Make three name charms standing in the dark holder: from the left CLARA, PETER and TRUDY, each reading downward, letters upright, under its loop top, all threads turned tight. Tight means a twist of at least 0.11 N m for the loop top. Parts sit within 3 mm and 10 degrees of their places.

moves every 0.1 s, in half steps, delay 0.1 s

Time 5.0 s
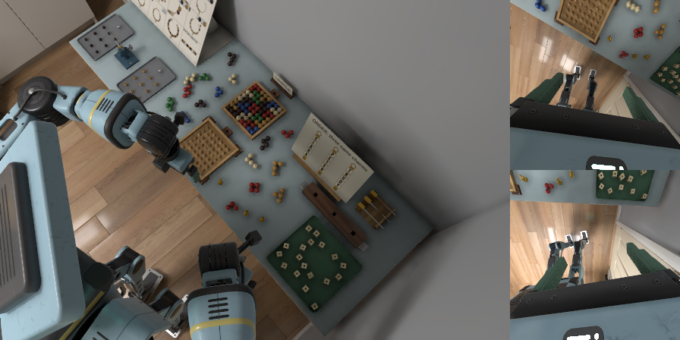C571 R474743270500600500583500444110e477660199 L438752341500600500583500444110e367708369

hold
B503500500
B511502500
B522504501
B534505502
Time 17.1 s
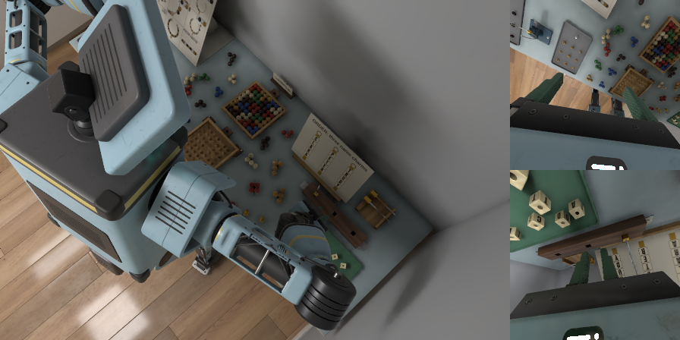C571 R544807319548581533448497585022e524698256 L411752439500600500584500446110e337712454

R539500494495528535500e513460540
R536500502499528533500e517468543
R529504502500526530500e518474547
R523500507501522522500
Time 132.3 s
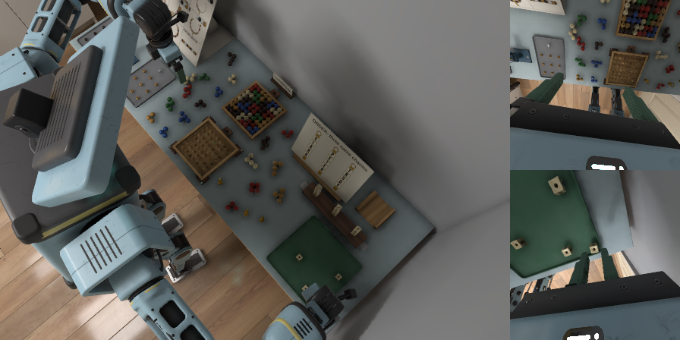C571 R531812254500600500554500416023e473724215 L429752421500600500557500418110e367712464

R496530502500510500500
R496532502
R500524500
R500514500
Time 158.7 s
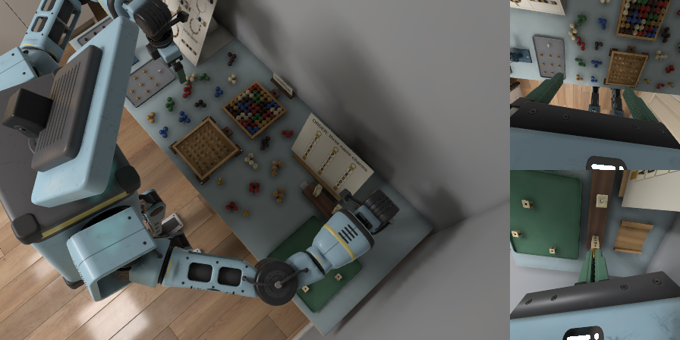C571 R565789309501600500565499576003e500733265 L429752421500600500557500418110e367712464

R499500503500616500500
R501500502500616500500
R501500502500616500500e501500502
R500500500500618500500
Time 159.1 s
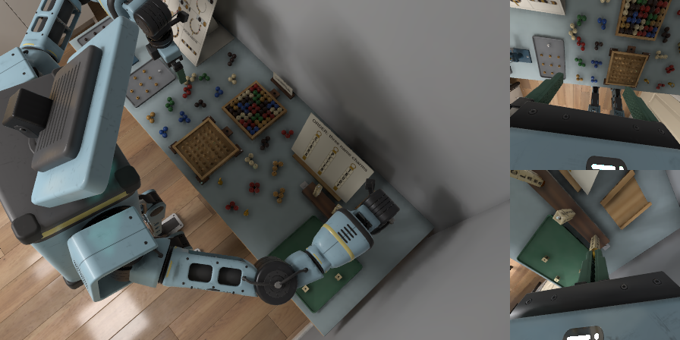C571 R565789309501600500600499497003e500734266 L429752421500600500557500418110e367712464

R500500500500616500500
R500500500502616499500
R500502500502616499500
R500502500500618500500
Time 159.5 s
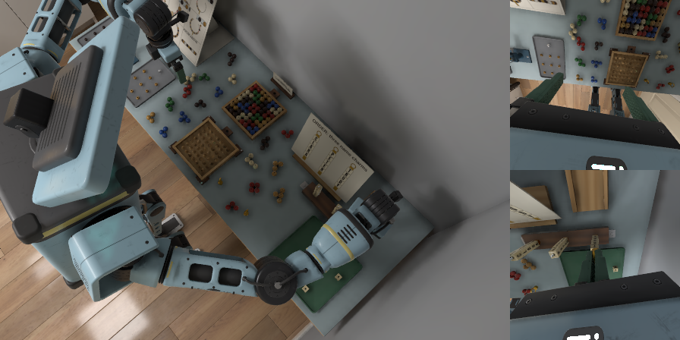C571 R565789309501600500561499420003e500736266 L429752421500600500557500418110e367712464

R500502500500618500500e500500504
R500502500500616500500
R501502497500616500500
R499502498500616500500
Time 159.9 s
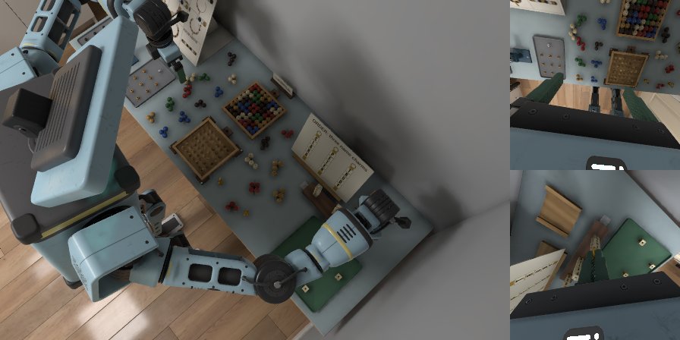C571 R565789309501600500475500403003e499737268 L429752421500600500557500418110e367712464

R499502498502616499500
R499502498500618500500
R500502500500618500500e500504500
R498502501500616500500
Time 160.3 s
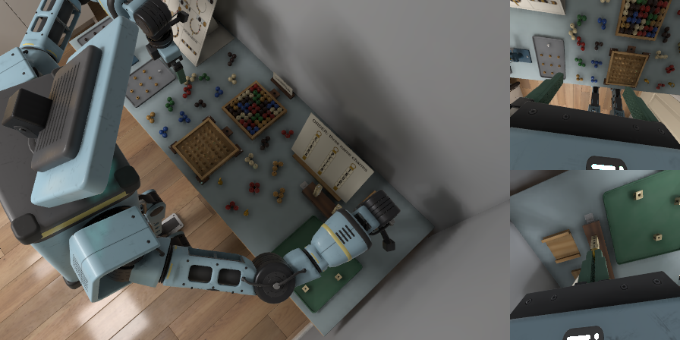C571 R565789309501600500409501459003e499739268 L429752421500600500557500418110e367712464

R497502499500616500500
R497502499500616500500
R498502501500614500500
R498502501500586500500
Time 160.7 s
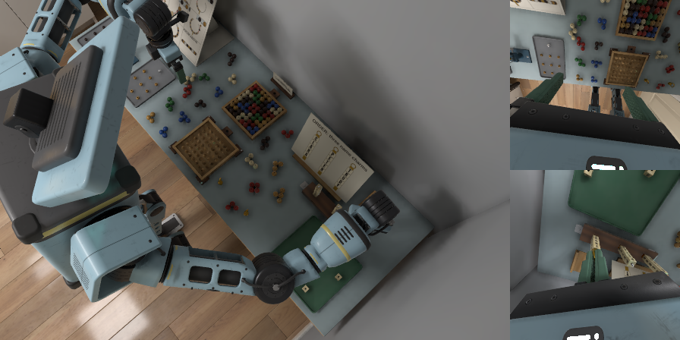C571 R565789309501600500414501552003e498741268 L429752421500600500557500418110e367712464

R500502500500538500500
hold
hold
R500502500498500501530
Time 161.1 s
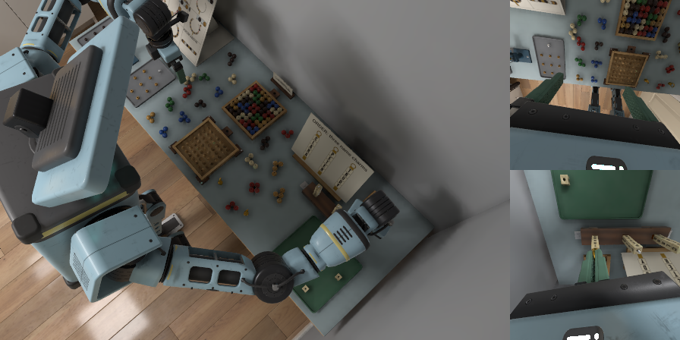C571 R565789309501600500419501559003e498742268 L429752421500600500557500418110e367712464

hold
R500502500500500500500
hold
hold
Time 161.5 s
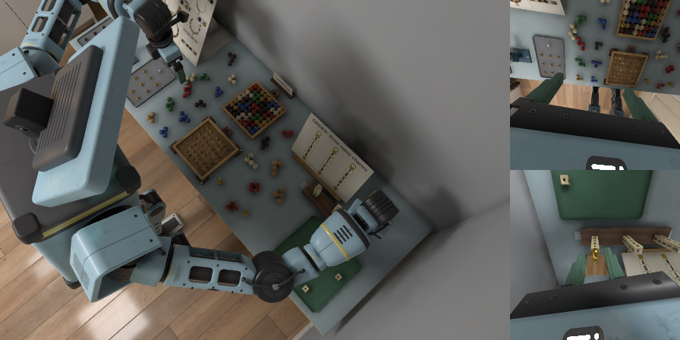C571 R565789309501600500419501559033e498742268 L429752421500600500557500418110e367712464

hold
R500500500500488500500
R500500500500446500500e502490495
R502498499500404500500
R502498499500386500500
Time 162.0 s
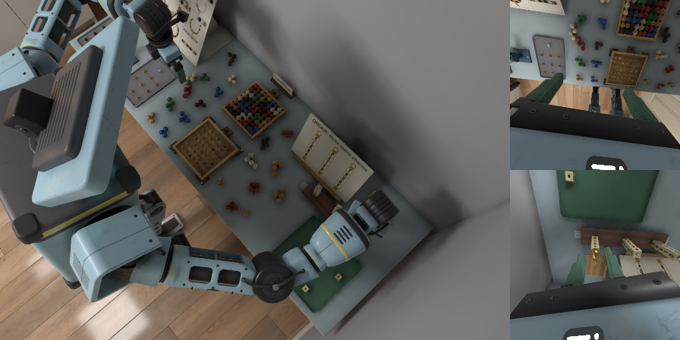C571 R565789309501600500403501524033e499740268 L429752421500600500557500418110e367712464

R500500500501384502500
R501500502501384502500
R503500501500384500500
R500500500500382500500e504486494
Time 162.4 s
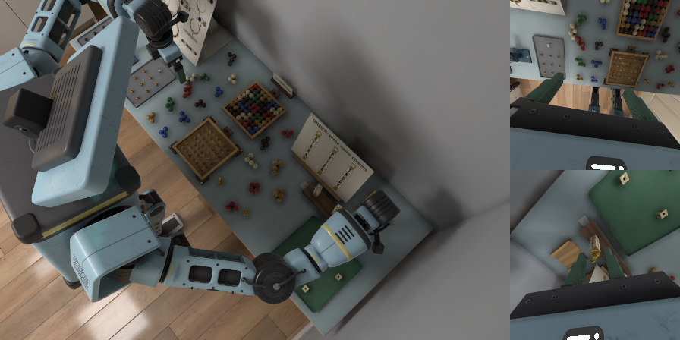C571 R565789309501600500414501449033e499739268 L429752421500600500557500418110e367712464

R500498500500384500500
R501498502500384500500
R501500502501384502500
R500500500501384502500
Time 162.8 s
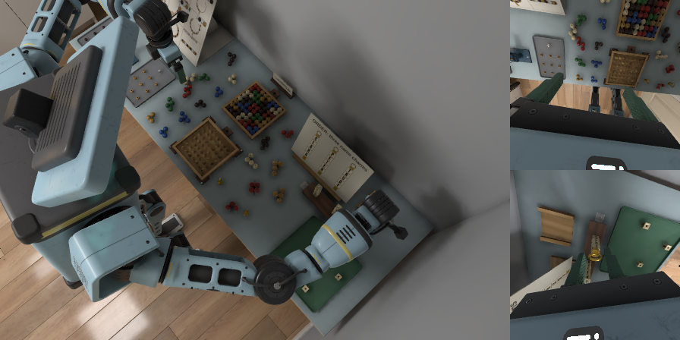C571 R565789309501600500487500401033e500737267 L429752421500600500557500418110e367712464

R498500501500396500500
R500500500500440500500
R500500500500480500467
hold
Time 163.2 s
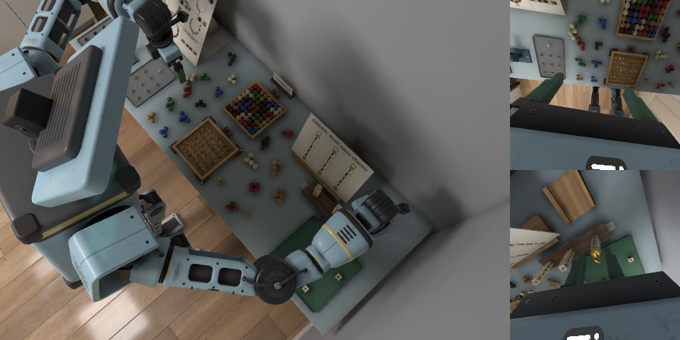C571 R565789309501600500546500411024e500736267 L429752421500600500557500418110e367712464

hold
hold
hold
hold
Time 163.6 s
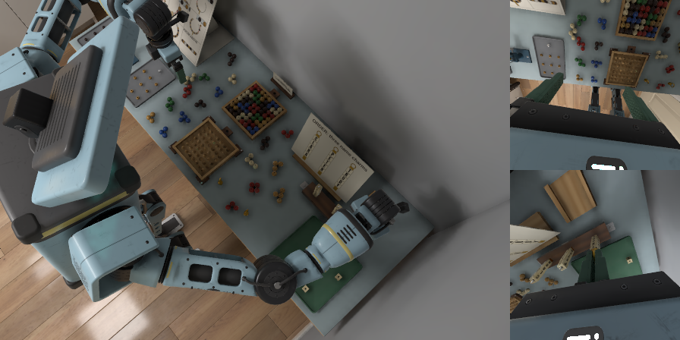C571 R565789309501600500546500411003e500736267 L429752421500600500557500418110e367712464

R500500500500510500500
R500500500500544500500
R500502500500576500500e501498502
R500502500500590500500
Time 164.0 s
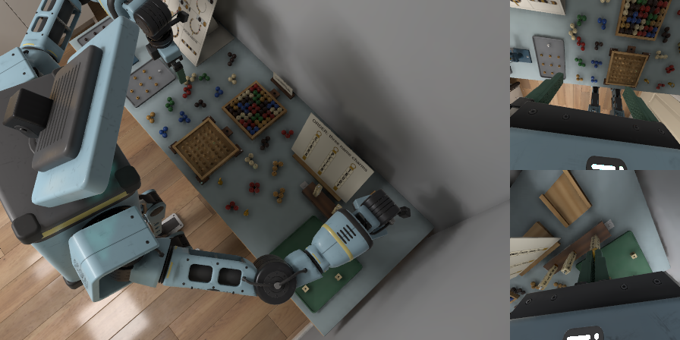C571 R565789309501600500516500401003e500736267 L429752421500600500557500418110e367712464

R499502498500592500500
R500502500500592500500
R500502500500592500500
R500502500500594500500
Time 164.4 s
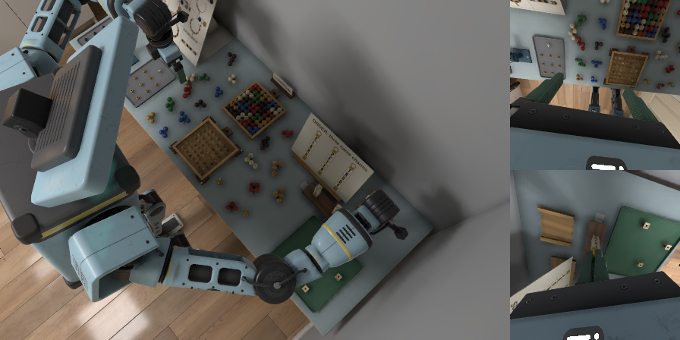C571 R565789309501600500448500414003e499738267 L429752421500600500557500418110e367712464

R500502500500586500500
R500502500500552500500
hold
hold
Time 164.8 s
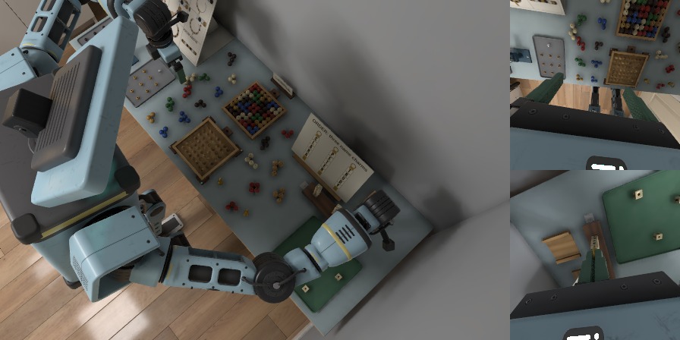C571 R565789309501600500419501441003e499739268 L429752421500600500557500418110e367712464

R500502500500502500517
hold
hold
hold
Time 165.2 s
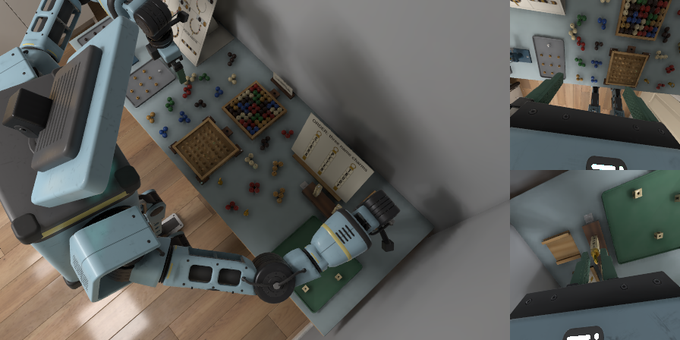C571 R565789309501600500419501442020e499739268 L429752421500600500557500418110e367712464

hold
hold
R500472500
R496446502500498500500e506474489
R481438506500488500500
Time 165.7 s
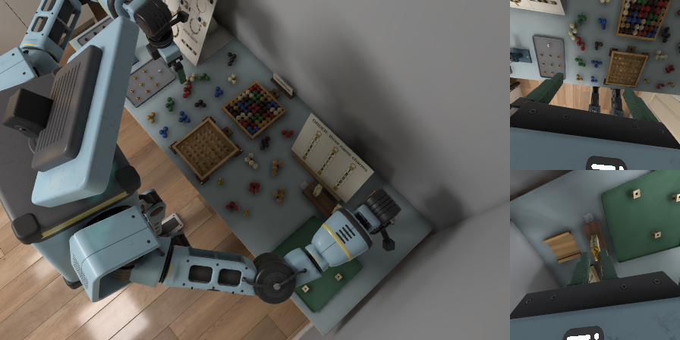C571 R565783309501600500419501442020e500736267 L429752421500600500557500418110e367712464

R457454508501472502500
R426488515501454502500
R401526519500440500500
R388544523500430500500
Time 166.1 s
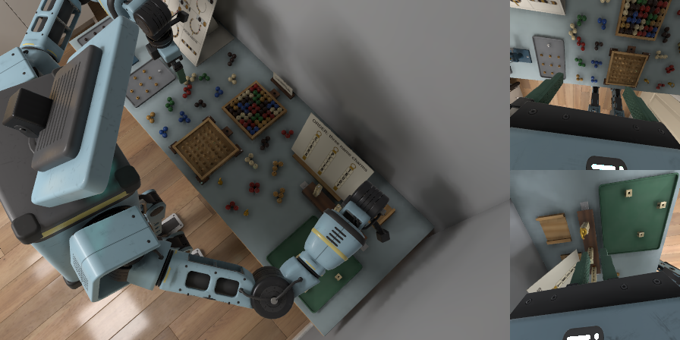C571 R547782313502600500447501415020e497738256 L429752421500600500557500418110e367712464

R383546522501428502500
R380548524499428503500
R380548524499428503503e484512468
R380548526502426504500
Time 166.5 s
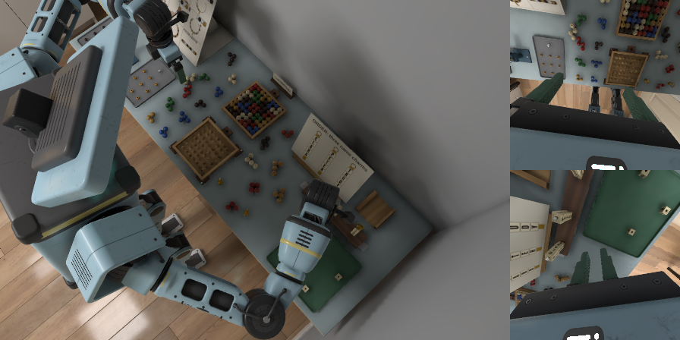C571 R520792318501600500500500400023e492742246 L429752421500600500557500418110e367712464

R380548524502426504500
R381546523501428502500
R381548523499428503500
R386546523499430503500
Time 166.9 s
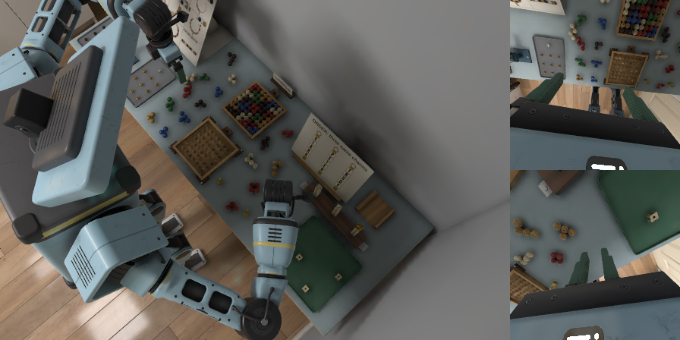C571 R498801323500600500547500412023e489747245 L429752421500600500557500418110e367712464

R391546521501434502500
R419540515501452502500
R451534508501470502500
R478520505500486500500
